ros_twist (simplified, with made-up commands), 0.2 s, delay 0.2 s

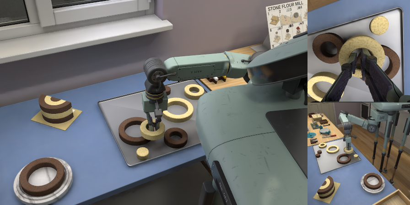R 543 210 90, 0 -1 -100, 0 100 -1, 9. Base. Camera -283 361 872, 77 -14 -62, -16 -99 2

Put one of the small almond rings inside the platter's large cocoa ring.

twist: {linear: {x: -0.074, y: 0.225, z: 0.010}, angular: {x: 0.00, y: 0.00, z: 0.00}}
gripper: {position: 0.010}
cmd_vel: {linear: {x: 0.000, y: 0.000}, angular: {z: 0.00}}
